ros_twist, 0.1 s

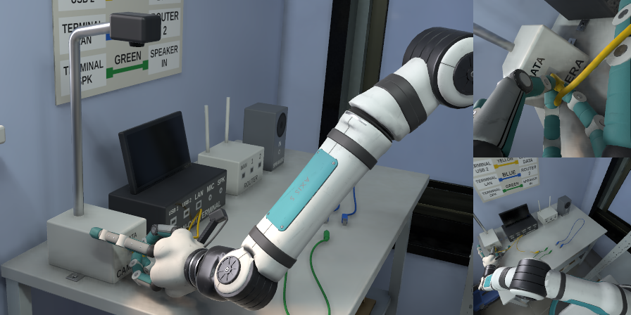R 708 389 899, 93 -28 -22, -12 36 -93, 1, tips 0 -7 144, 97 -32 142, 7 11 147, -4 5 144, -89 -29 145. Camera 128 1145 1376, 45 -84 -30, -87 -49 5

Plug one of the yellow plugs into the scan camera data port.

twist: {linear: {x: 0.015, y: -0.009, z: 0.002}, angular: {x: 0.00, y: 0.00, z: 0.00}}
gripper: {position: 0.000}
thumb: {thumb_x: 0.000, thumb_y: 0.061, thumb_z: -0.041}
index: {index_x: 0.010, index_y: -0.003, index_z: -0.006}
middle: {middle_x: -0.028, middle_y: -0.047, middle_z: -0.045}
ring: {ring_x: 0.023, ring_y: -0.046, ring_z: -0.035}
little: {little_x: -0.021, little_y: 0.001, little_z: -0.011}
